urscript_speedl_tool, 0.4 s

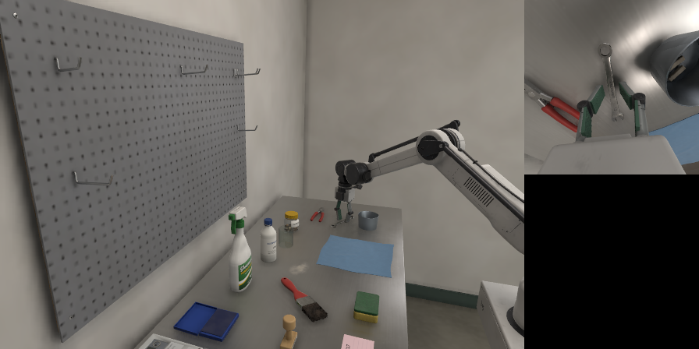R 380 635 1511, 0 100 0, 67 0 -74, 30. Camera 1500, 0 26 96, 100 1 0

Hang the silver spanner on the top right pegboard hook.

speedl(in_tool([0.000, 0.000, 0.006, 0.00, 0.00, 0.00]), a=5)
rq_move(194)
